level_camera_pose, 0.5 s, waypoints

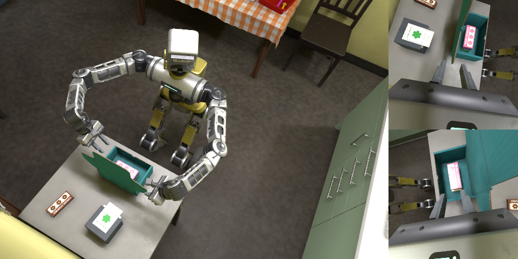R -273 1234 607, 49 84 -22, -43 2 -90, 35. L -50 1216 407, -51 82 27, 47 0 88, 34. Base. Camera 1435, 10 86 50, 99 -11 0
R432808402549584478457502410035 L487804352449582527547500588034 B500500500

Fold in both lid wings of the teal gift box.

R410800398553583481458506410034
